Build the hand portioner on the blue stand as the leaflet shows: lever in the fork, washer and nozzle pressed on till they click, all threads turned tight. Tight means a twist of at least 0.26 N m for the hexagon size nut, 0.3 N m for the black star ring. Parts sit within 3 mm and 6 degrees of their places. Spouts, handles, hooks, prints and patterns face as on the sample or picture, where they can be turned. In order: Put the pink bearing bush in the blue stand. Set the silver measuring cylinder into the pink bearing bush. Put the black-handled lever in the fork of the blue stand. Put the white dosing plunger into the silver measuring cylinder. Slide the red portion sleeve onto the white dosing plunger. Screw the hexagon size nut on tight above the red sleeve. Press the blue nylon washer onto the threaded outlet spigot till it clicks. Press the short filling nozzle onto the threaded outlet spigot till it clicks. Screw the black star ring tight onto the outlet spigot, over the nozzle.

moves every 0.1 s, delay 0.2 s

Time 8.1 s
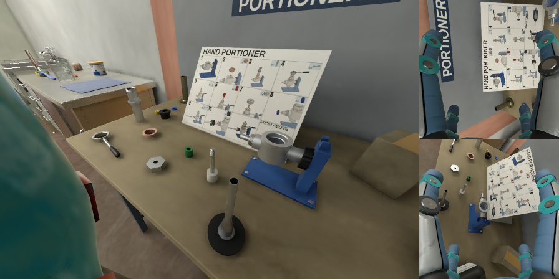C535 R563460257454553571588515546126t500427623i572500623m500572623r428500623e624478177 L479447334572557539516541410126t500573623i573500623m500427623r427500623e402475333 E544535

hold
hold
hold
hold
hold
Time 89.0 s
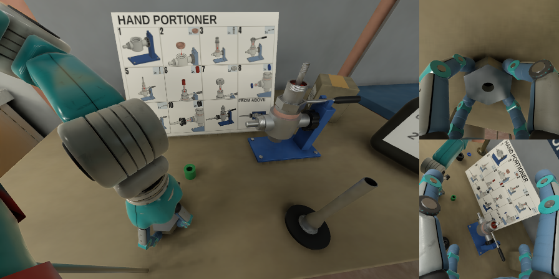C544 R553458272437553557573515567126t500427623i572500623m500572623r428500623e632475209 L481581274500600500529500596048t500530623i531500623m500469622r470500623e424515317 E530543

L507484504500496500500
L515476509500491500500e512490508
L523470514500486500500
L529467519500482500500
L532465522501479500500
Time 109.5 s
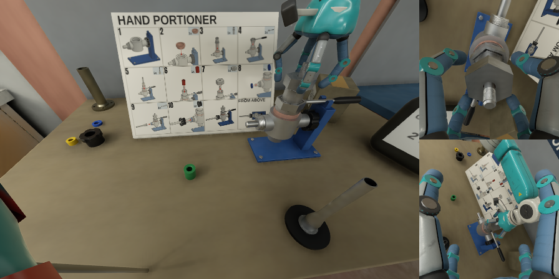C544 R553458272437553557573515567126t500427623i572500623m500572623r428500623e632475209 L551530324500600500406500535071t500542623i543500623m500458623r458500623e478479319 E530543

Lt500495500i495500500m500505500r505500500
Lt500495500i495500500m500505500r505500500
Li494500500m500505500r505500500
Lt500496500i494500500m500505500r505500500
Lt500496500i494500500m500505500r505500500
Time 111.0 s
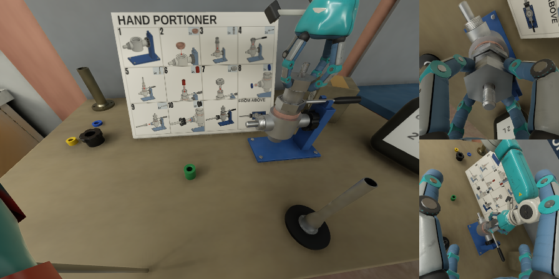C544 R553458272437553557573515567126t500427623i572500623m500572623r428500623e632475209 L551530324500600500479500598049t500532623i531500623m500469623r470500623e478478320 E530543

L499498499500552499500
L499498498500553499500
L499498498500553500500
L499498499500552501500
L499498499500552500500
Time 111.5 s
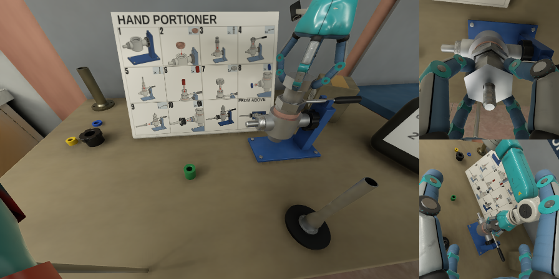C544 R553458272437553557573515567126t500427623i572500623m500572623r428500623e632475209 L551530324501600500572499570049t500532623i531500623m500469623r470500623e478476320 E530543

L499498499500553500500
L499498499500553500500
L499498499500553500500
L499498499500552500500
L499498499500552500500
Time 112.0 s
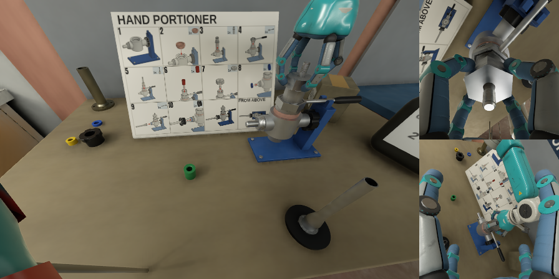C544 R553458272437553557573515567126t500427623i572500623m500572623r428500623e632475209 L550530324501600500599499487049t500532623i531500623m500469623r470500623e478475320 E530543

L499498499500553500500
L499498499500552500500
L499498499500552500500e500502500
L499498499500553500500
L499498499500553500500
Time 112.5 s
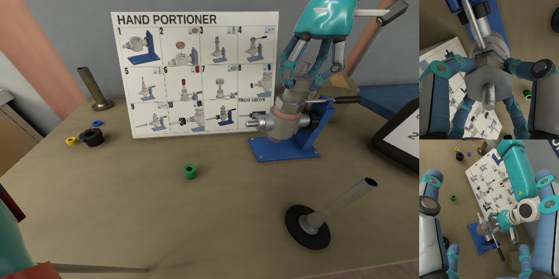C544 R553458272437553557573515567126t500427623i572500623m500572623r428500623e632475209 L550530324501600500543499410049t500532623i531500623m500469623r470500623e477474320 E530543

L500498499500552500500
L500498499501553500500
L500498499501553500500
L500498499500553500500
L500498499500552500500
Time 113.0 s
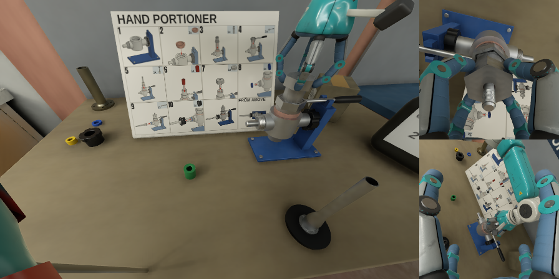C544 R553457272437553557573515567126t500427623i572500623m500572623r428500623e632475209 L551530324501600500439500421049t500532623i531500623m500469623r470500623e478474320 E530543

L500498499500546500500i479501493m501520493r519501493
L500498499500537500500i479501493m501520493r519501493
L500498499500521500500i479501493m501520493r519501493
L500498499500507500500i479501492m501520493r519501493
Li479501492m501520493r519501493
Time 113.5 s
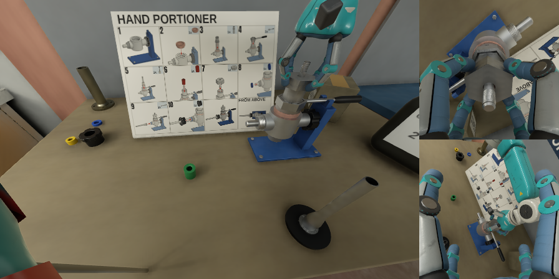C544 R553457272437553557573515567126t500427623i572500623m500572623r428500623e632475209 L551530324500600500402500481049t500532623i531500623m500469623r470500623e478473320 E530543

Li479501492m501520493r519501493
Li479501492m501520493r519501493
Li479502492m501519493r519502493
Li479502493m502519493r519502493
L500497499i479502493m502519493r519502493
Li479502492m502519493r519502493
Li479502492m502520493r519502493
Li479502492m502519493r519502493
Lt500485495i479502492m502519493r519502493
Lt500492498i489501497m501510497r510501497
Lt500501500i499500500m500501500r501500500
Lt500502500i501500500m500499500r499500500
Lt500503500i503500500m500497500r497500500
L500498499501499499500t500503500i503500500m500496500r497500500
L500498499501497500500t500507500i509500500m500491500r491500500
L499499499500488500500t500508500i509500500m500491500r490500500
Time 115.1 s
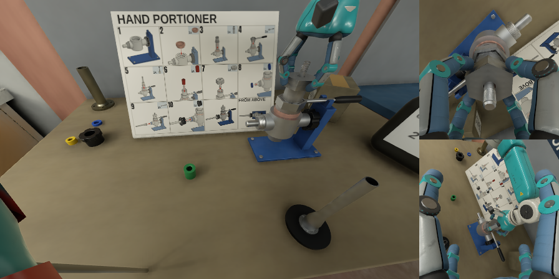C544 R553457272437553557573515567126t500427623i572500623m500572623r428500623e632475209 L551530324501600500401500483055t500535623i533500624m500467623r468500623e478473320 E530543

L499499499500474500500t500506500
L498499500500462500500
L499499499500452500500m500498500
L499499499500447500500
L499499499500445500500m500499500e498504500
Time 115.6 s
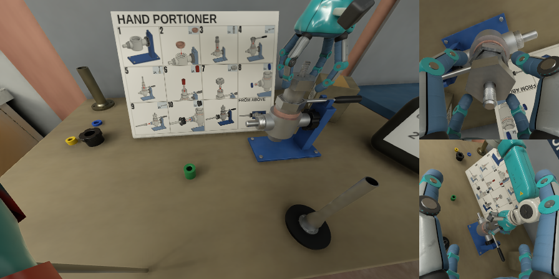C544 R553457272437553557573515567126t500427623i572500623m500572623r428500623e632475209 L551530324501600500419501441071t500543623i542500624m500458623r458500623e478473320 E530543

L499499499500444500500
L499499498500445500500
L499498498500445500500
L499498499500445500500
L499499499500445500500
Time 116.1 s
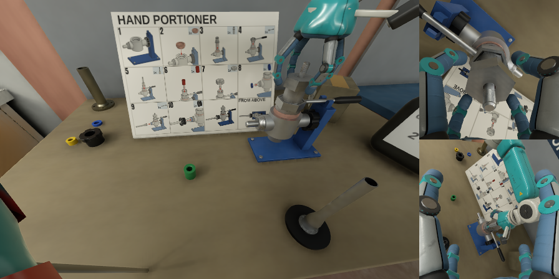C544 R553458272437553557573515567126t500427623i572500623m500572623r428500623e632475209 L551530324500600500511500401072t500543623i542500624m500457623r458500623e478474320 E530543

L499499499500445500500
L500498499500445500500
L500498499501445500500
L500499498501445500500e500506499
L500499498500446500500
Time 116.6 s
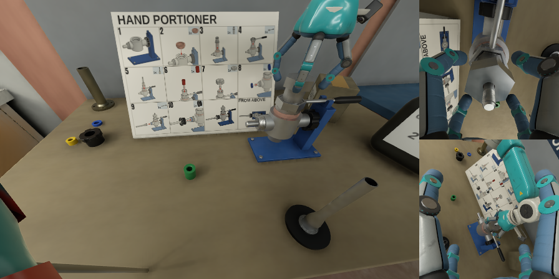C544 R553458272437553557573515567126t500427623i572500623m500572623r428500623e632475209 L551530324501600500592499460072t500543623i542500624m500457623r458500623e478475320 E530543

L500499499500445500500
L499499500500445500500
L500498499500445500500
L500498499500445500500
L500498499500445500500
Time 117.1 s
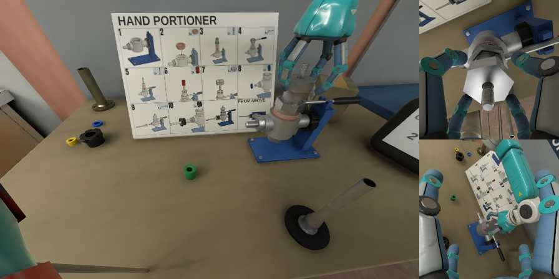C544 R553458272437553557573515567126t500427623i572500623m500572623r428500623e632475209 L551531324501600500574500567072t500543623i542500624m500457623r458500623e478477320 E530543

L500499499500445500500
L500499500500445500500
L499498500501445500500
L499498499501448500500
L500499499500455500500
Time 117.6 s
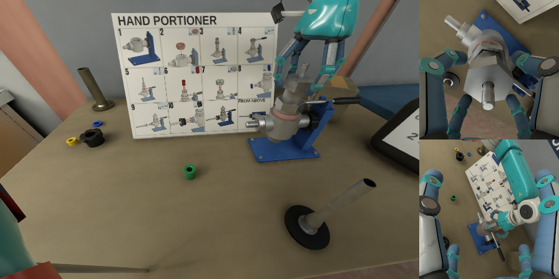C544 R553458272437553557573515567126t500427623i572500623m500572623r428500623e632475209 L551530324501600500479500598072t500543623i542500624m500457623r458500623e478478319 E530543

L500499499499469500500
L499498499500486500500
hold
hold
L500499500
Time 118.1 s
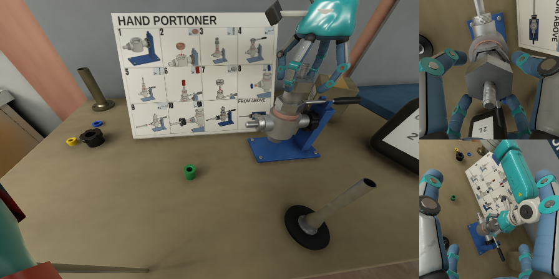C544 R553458272437553557573515567126t500427623i572500623m500572623r428500623e632475209 L551530324501600500436500577072t500543623i542500624m500457623r458500623e478479319 E530543

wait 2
Lt500495500i495500500m500505500r505500500
hold
Lt500495500i495500500m500505500r505500500
Lt500495500i495500500m500505500r505500500
Lt500495500i494500500m500505500r505500500
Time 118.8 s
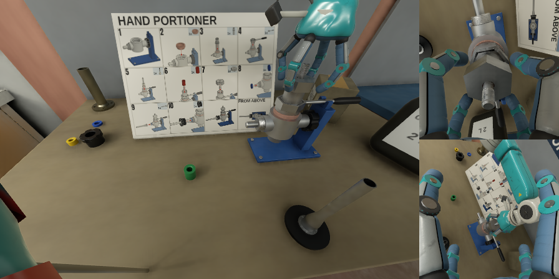C544 R553458272437553557573515567126t500427623i572500623m500572623r428500623e632475209 L551531324501600500437500577065t500539623i539500624m500461623r461500623e478479319 E530543

Lt500495500i494500500m500505500r505500500
Lt500495500i494500500m500505500r505500500
L499498499500501500500t500501500i499500500m500505500r505500500
Lt500501500m500505500r505500500
L500499499500503500500m500501500r505500500
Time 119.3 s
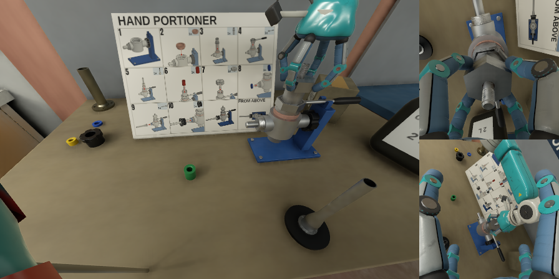C544 R553458272437553557573515567126t500427623i572500623m500572623r428500623e632475209 L551531324501600500437500577054t500534623i534500624m500466623r467500623e478479319 E530543

L500499499500515500500m500499500r505500500
L499499499500530500500t500494499i490500498m500508498r507500498
L499499499500542500500t500488497i482500495m500516495r514500495
L499499498500549500500t500484495i477500491m500523491r520500491
L499498499500552500500i478500492
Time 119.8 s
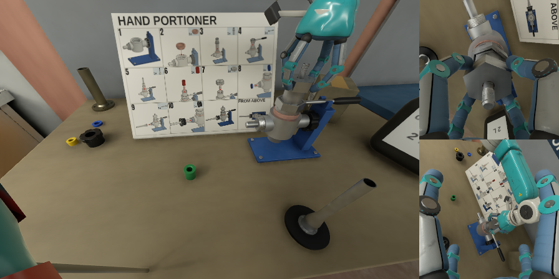C544 R553458272437553557573515567126t500427623i572500623m500572623r428500623e632475209 L551531324501600500457500590054t500535623i534500624m500468623r471500624e478478319 E530543

L499498499500553500500m500521492
L499498499500553500500
L499498499500553500500
L499498499500552500500
L499498499500553499500
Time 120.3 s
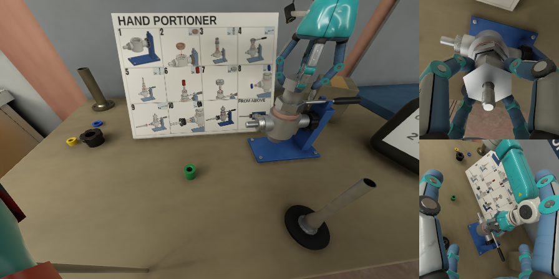C544 R553458272437553557573515567126t500427623i572500623m500572623r428500623e632475209 L551531324500600500551500586050t500533623i532500623m500470623r472500623e478477320 E530543

L499498500500553499500e500503501
L500498500500553500500
L500498499500553500500
L500498499500553500500
L500498500500553500500
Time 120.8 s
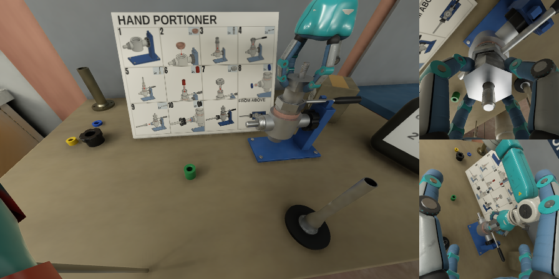C544 R553458272437553557573515567126t500427623i572500623m500572623r428500623e632475209 L551530324501600500600499503050t500533623i532500623m500470623r472500623e478476320 E530543

L500498500500553500500
L500498499500553500500
L500498499500552500500
L500498499500546499500
L500498499500537500500
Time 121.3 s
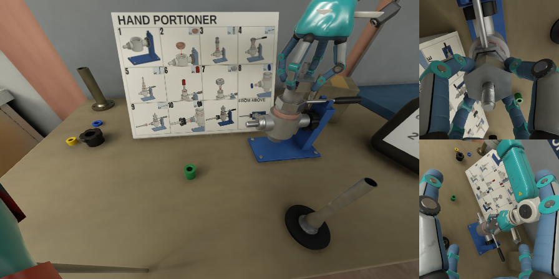C544 R553458272437553557573515567126t500427623i572500623m500572623r428500623e632475209 L550531324500600500556500417050t500533623i532500623m500470623r472500623e478475320 E530543

L500498499500522500500
hold
hold
L500498499500510500500
L500498499500521500500
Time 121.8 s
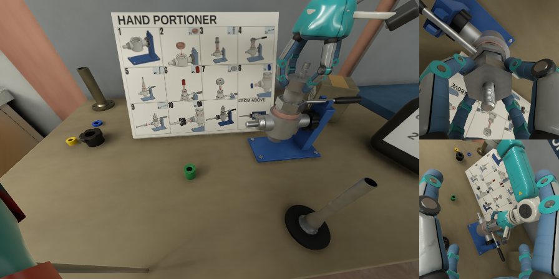C544 R553458272437553557573515567126t500427623i572500623m500572623r428500623e632475209 L550531324501600500505500400050t500533623i532500623m500470623r472500623e478474320 E530543

L500498499500527500500
L500498499500531500500i479499492r519499492
L500498499500529500500i479499492r519499492
L500498499500524500500i479499492r519499492
L500498498500515500500i479499492r519499492
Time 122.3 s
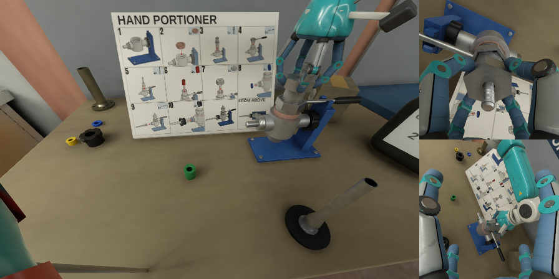C544 R553458272437553557573515567126t500427623i572500623m500572623r428500623e632475209 L551531324501600500467500406050t500533623i532500623m500470623r472500623e478474320 E530543

Li479498493m500520493r519499493
Li480498493r519498493
Li480498493r519498493
Lt500489497i485499495m500516495r515499495
L500498497500498500500t500496499i495500499m500506499r505500499
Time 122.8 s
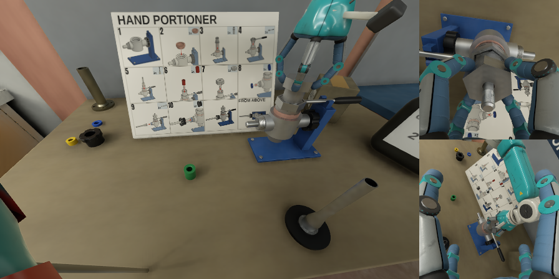C544 R553458272437553557573515567126t500427623i572500623m500572623r428500623e632475209 L551531324501600500449500414051t500533623i531500623m500469623r472500623e478474320 E530543

L500498497500493500500t500501500i501500500m500499500r499500500
L500498498500494500500t500502500i502500500m500498500r498500500
Lt500503500i503500500m500497500r497500500
Lt500504500i504500500m500496500r497500500
Lt500506500i507500500m500491500r489500500
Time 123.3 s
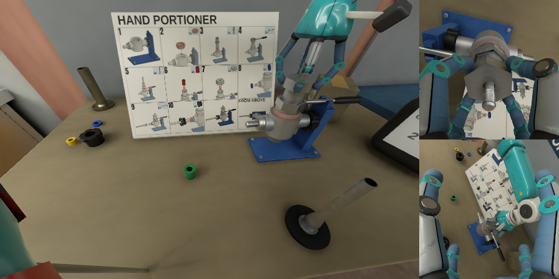C544 R553458272437553557573515567126t500427623i572500623m500572623r428500623e632475209 L551530324500600500456500410055t500535623i534500623m500467623r469500623e478474320 E530543

Lt500504500m500493500r491500500
hold
hold
hold
hold
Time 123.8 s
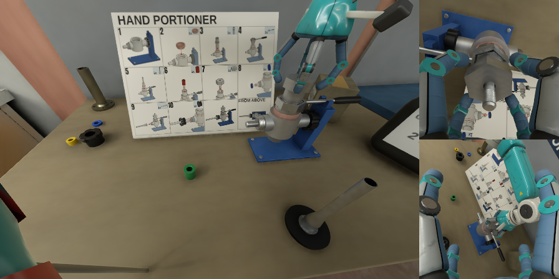C544 R553458272437553557573515567126t500427623i572500623m500572623r428500623e632475209 L551530324500600500456500410068t500540623i540500623m500460623r459500623e478474320 E530543

L499499499
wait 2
L499490500t500497500i497500500m500503500r503500500
L499480500t500496500i494500499m500506499r506500499
L497471499t500498500i498500500m500503500r503500500
L493467498500499500500t500495500i493500499m500507499r508500499
L484470498501498500500t500501500i501500500m500499500r499500500
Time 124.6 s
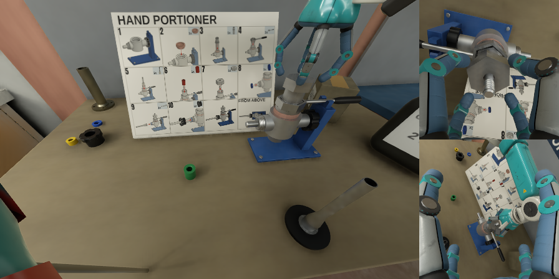C544 R553458272437553557573515567126t500427623i572500623m500572623r428500623e632475209 L550525324500600500456500410062t500538623i537500623m500463623r462500623e478472320 E530543

L472476498500498500500t500501500r499500500
L460486498500498500500t500502500e461499517
L451496497500498500500e455503517
L447503497500497500500
L447506498500497500500
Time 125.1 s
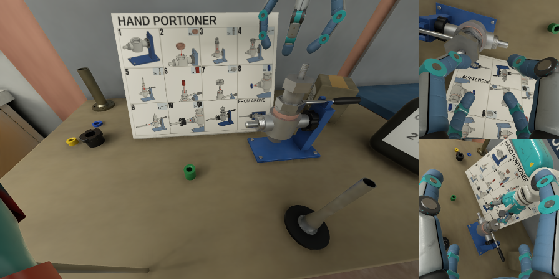C544 R553458272437553557573515567126t500427623i572500623m500572623r428500623e632475209 L536514323501600500459501409062t500538623i537500623m500463623r463500623e466466326 E530543

L448507498499497500500
L448509498499497501500
L448510499500498501500
L448511499500498500500
L449512500500497500500
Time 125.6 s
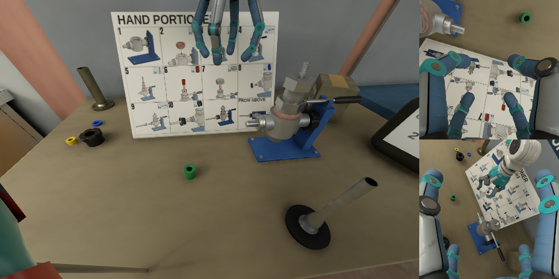C544 R553457272437553557573515567126t500427623i572500623m500572623r428500623e632475209 L507518323501600500464501407062t500538623i537500623m500463623r463500623e437467331 E530543

L449513501500497501500
L449514501499497501500
L449514502499497500500
L450515503500498500500
L450515503500498500500
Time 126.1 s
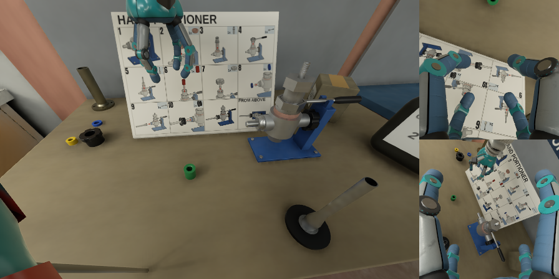C544 R553458272437553557573515567126t500427623i572500623m500572623r428500623e632475209 L478526324500600500469500405062t500538623i537500623m500463623r463500623e409468326 E530543

L450516504500497500500
L450517506500497500500
L451518507500497500500
L451518508500497500500
L452519509500497501500
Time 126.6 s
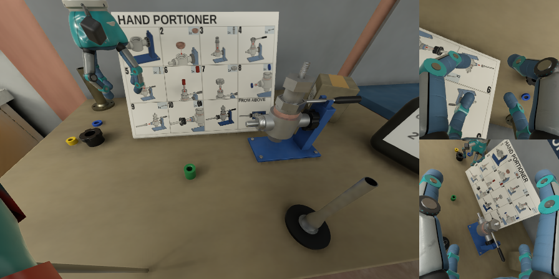C544 R553457272437553557573515567126t500427623i572500623m500572623r428500623e632475209 L451536327501600500474501404062t500538623i537500623m500463623r463500623e385462311 E530543

L453520510500497501500
L454521513500497500500
L455523515
L457524517501498500500
L459525519
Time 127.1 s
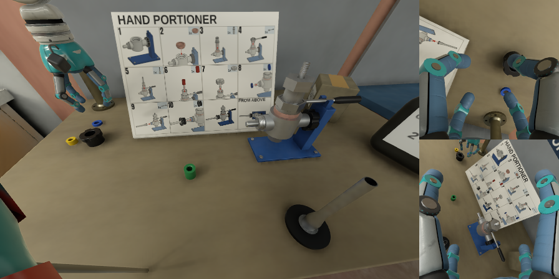C543 R553457272437553557573515567126t500427623i572500623m500572623r428500623e632475209 L425548334501600500479500402062t500538623i537500623m500463623r463500623e375456299 E530543

L461526522500499500500
L465528525
L470529528e506521513
L475528529
L482522526
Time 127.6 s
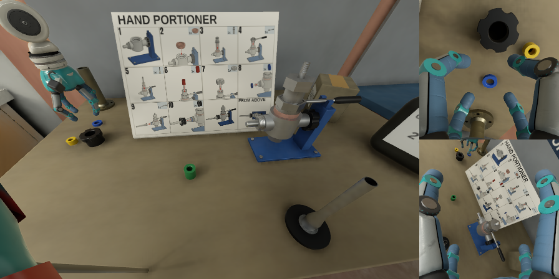C543 R553457272437553557573515567126t500427623i572500623m500572623r428500623e632475209 L404563346501600500481501402062t500538623i537500623m500463623r463500623e374460299 E530543

L487517520
L493509511
L498502503
hold
hold
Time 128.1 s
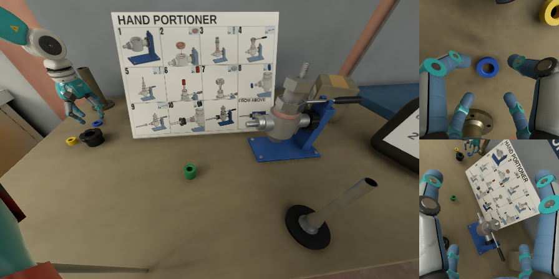C544 R553458272437553557573515567126t500427623i572500623m500572623r428500623e632475209 L396573357501600501481501402062t500538623i537500623m500463623r463500623e378472305 E530543

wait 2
L500503500t500495500i495500500m500504500r505500500
L501508500
L501512500t500495500m500505500
L500514500t500495500i495500500m500504500r505500500
L499512499t500495500i496500500m500504500r505500500
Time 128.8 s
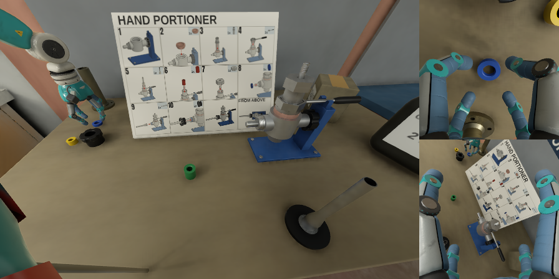C543 R553458272437553557573515567126t500427623i572500623m500572623r428500623e632475209 L397576357501600501481501402055t500534623i534500623m500465623r466500623e379473306 E530543

L499509499t500495500i496500500m500504500
Lt500495500i496500500m500504500r505500500
Lt500495500i496500500m500504500r504500500
Lt500495500i496500500m500504500r504500500
Lt500495500i496500500m500504500r504500500
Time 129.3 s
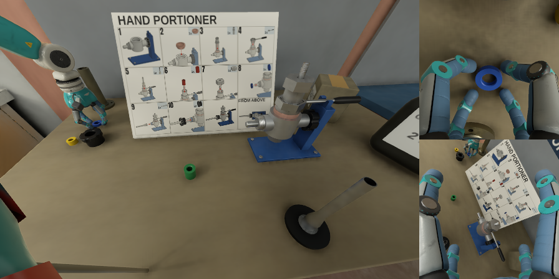C543 R553458272437553557573515567126t500427623i572500623m500572623r428500623e632475209 L396581358501600501481501402043t500527623i529500623m500471623r472500623e380477307 E530543

Lt500495500i496500500m500504500r504500500
Lt500495500i496500500m500504500r504500500
Lt500495500i496500500m500504500r504500500
Lt500495500i496500500m500504500r504500500
Lt500501500i498500500m500499500r504500500
